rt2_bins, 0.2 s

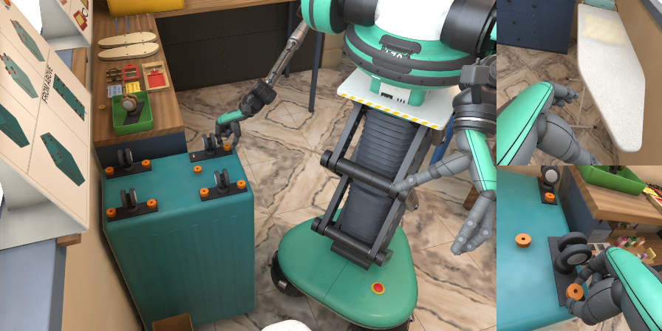R 197 -437 733, 24 7 -97, 30 -95 1, 10, tips 15 27 124, 16 61 125, 6 43 71, -10 40 63, -21 39 57. L 483 211 1109, 59 -40 -70, -36 -91 21, 96, tips 15 12 123, 21 -106 124, 4 -106 125, -13 -107 122, -28 -104 102. Base. Camera 944 232 1568, -58 -45 -68, -60 80 -2

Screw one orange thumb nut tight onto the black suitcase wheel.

0 128 127 128 128 128 46 255 128 129 128 128 127 128 128 128 127 128 128 127 128 128 127 128 128 128 128 128 128 0 128 128 128 128 128 128 128 128 128 128 128 128 128 128 128 128 128 128
